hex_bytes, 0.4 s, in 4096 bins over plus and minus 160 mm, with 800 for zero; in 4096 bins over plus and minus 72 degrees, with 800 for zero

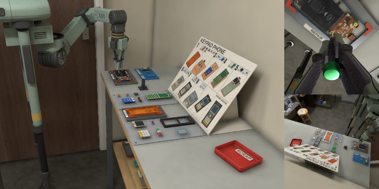R -110 488 1399, 0 100 0, 85 0 -52, 6. Base. Camera 1420, 1 42 91, 100 -3 0

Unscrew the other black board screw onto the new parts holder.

80B831800802802471FF3800800800
